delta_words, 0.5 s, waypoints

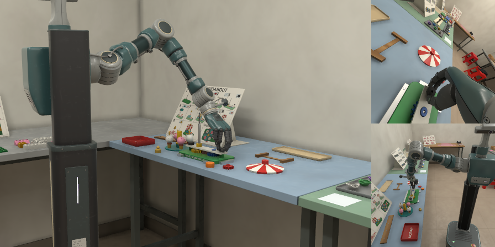R 146 366 1775, 1 100 0, 58 0 -81, 18, tips 13 29 124, 24 62 125, 6 63 125, -10 43 56, -22 42 51. Base. Camera 424, 0 15 99, 100 0 0

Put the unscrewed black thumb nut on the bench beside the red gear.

R down 1 away 1 ccw 65 close 15t503518494i499494498m500491496r500500500l500500500 B500500500
